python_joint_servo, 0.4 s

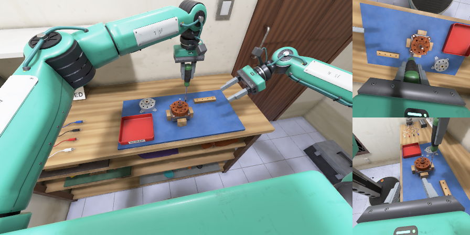R joints 77 77 -74 109 -43 67 -68, 506 -294 202, 0 82 -58, 100 0 0, 60. L joints 102 -6 -88 62 -80 96 -112, 612 -149 233, 0 0 -100, 2 100 0, 29. Torso joints 561. Base. Head -10 50. Camera 131 -16 547, 63 -11 -77, -17 -98 0
right.servo_j([1.343, 1.348, -1.296, 1.900, -0.748, 1.175, -1.187])
right.gripper.move(0.060)
left.servo_j([1.777, -0.101, -1.539, 1.091, -1.391, 1.671, -1.955])
left.gripper.move(0.029)
torso.move(0.561)
base.move(0.000, 0.000, 0.000)
head.move(-0.175, 0.871)

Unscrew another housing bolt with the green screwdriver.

left.servo_j([1.760, -0.109, -1.536, 1.079, -1.410, 1.681, -2.265])
left.gripper.move(0.000)
